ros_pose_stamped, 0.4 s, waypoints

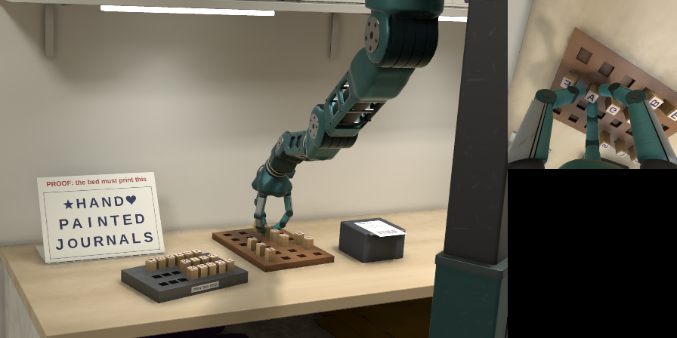R 573 -372 44, 11 -6 -99, -89 44 -12, 25, tips 0 -21 152, 18 10 153, -18 10 153. Base. Camera -545 1348 649, 55 -81 -22, -82 -57 5
pose: {position: {x: 0.5733, y: -0.3717, z: 0.0439}, orientation: {x: -0.528, y: 0.847, z: -0.054, w: 0.031}}
gripper: {position: 0.0246}
thumb: {thumb_x: 0.0000, thumb_y: -0.0210, thumb_z: 0.1523}
index: {index_x: 0.0178, index_y: 0.0103, index_z: 0.1526}
middle: {middle_x: -0.0176, middle_y: 0.0101, middle_z: 0.1525}
base: {forward: 0.0000, left: 0.0000, turn_left: 0.000}

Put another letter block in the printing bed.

pose: {position: {x: 0.5731, y: -0.3715, z: 0.0423}, orientation: {x: -0.528, y: 0.847, z: -0.054, w: 0.032}}
gripper: {position: 0.0154}
thumb: {thumb_x: 0.0000, thumb_y: -0.0159, thumb_z: 0.1523}
index: {index_x: 0.0143, index_y: 0.0077, index_z: 0.1526}
middle: {middle_x: -0.0141, middle_y: 0.0086, middle_z: 0.1525}
